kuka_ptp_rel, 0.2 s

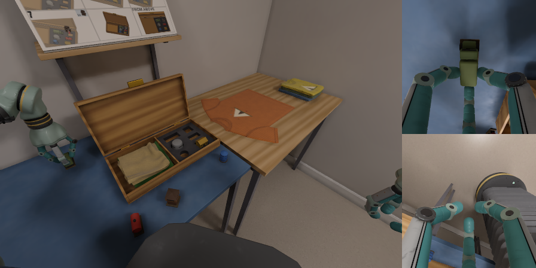R joints 106 70 -90 127 -119 122 45, 361 -332 161, 0 0 -100, -87 50 0, 23, tips 0 -20 147, 17 9 146, -17 9 146. L joints 97 87 -96 87 -128 116 -42, 358 605 76, -6 -1 -100, 100 -6 -6, 28, tips 0 22 146, 20 -12 146, -18 -10 145. Torso joints 260. Base. Head 15 40. Camera 106 23 526, 74 20 -64, 26 -97 0

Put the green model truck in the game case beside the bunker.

R: GRIP(23.0)
L: PTP_REL {A1 1.84, A2 1.72, A3 1.96, A4 9.24, A5 -2.33, A6 5.62, A7 -3.72}
L: GRIP(13.1)
L: SET_index({index_x -0.4, index_y 1.1, index_z -0.8})
